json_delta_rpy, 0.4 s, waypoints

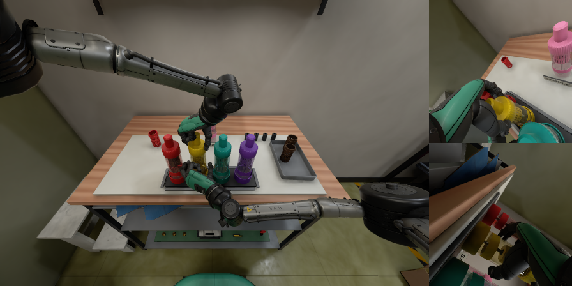R 465 59 98, 99 1 -11, -1 100 0, 65, tips 15 6 125, 24 87 126, 6 86 126, -10 40 66, -21 40 59. L 472 58 200, -2 1 -100, -45 -89 0, 50, tips 14 -13 124, 24 -76 125, 6 -79 126, -11 -43 56, -22 -42 51. Base. Head 0 38. Camera 117 0 521, 75 0 -67, 0 -100 0

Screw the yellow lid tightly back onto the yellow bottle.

{"right": {"position": {"x": 0.6, "y": -0.2, "z": -0.1}, "rotation": {"roll": 0.0, "pitch": 0.1, "yaw": 0.0}, "grip": 0.55, "thumb": {"thumb_x": 0.1, "thumb_y": 6.2, "thumb_z": 0.0}, "index": {"index_x": 0.0, "index_y": -7.0, "index_z": 0.0}, "middle": {"middle_x": 0.0, "middle_y": -8.6, "middle_z": 0.0}, "ring": {"ring_x": 0.0, "ring_y": 0.0, "ring_z": 0.3}, "little": {"little_x": 0.3, "little_y": 0.0, "little_z": 0.0}}, "left": {"position": {"x": 0.6, "y": -0.3, "z": -4.9}, "rotation": {"roll": -0.3, "pitch": -0.4, "yaw": 0.1}, "grip": 0.37, "thumb": {"thumb_x": 4.4, "thumb_y": -44.9, "thumb_z": -13.9}, "index": {"index_x": -3.0, "index_y": 23.8, "index_z": -6.1}, "middle": {"middle_x": -0.5, "middle_y": 24.0, "middle_z": -7.7}, "ring": {"ring_x": -0.2, "ring_y": -0.2, "ring_z": -0.3}, "little": {"little_x": 0.6, "little_y": 0.4, "little_z": 0.6}}, "base": {"forward": 0.0, "left": -0.1, "turn_left": 0.0}}
